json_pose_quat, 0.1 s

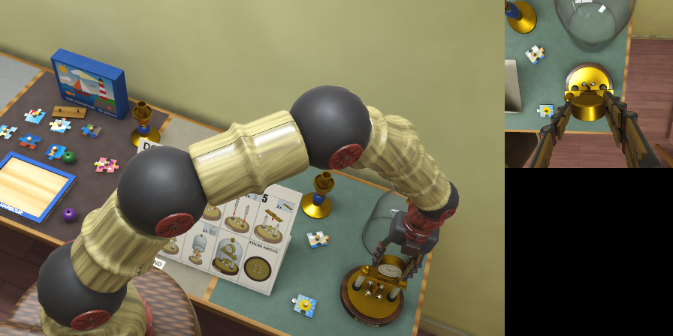R 353 -568 184, 1 0 -100, -15 -99 0, 58. Base. Camera -265 -241 1245, 61 3 -79, 15 -98 9
{"arm": {"position": [0.353, -0.568, 0.184], "rotation": [0.002, -0.997, 0.074, -0.003], "gripper": 0.058}, "base": [0.000, 0.000, 0.000]}

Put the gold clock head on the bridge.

{"arm": {"position": [0.352, -0.568, 0.179], "gripper": 0.047}}
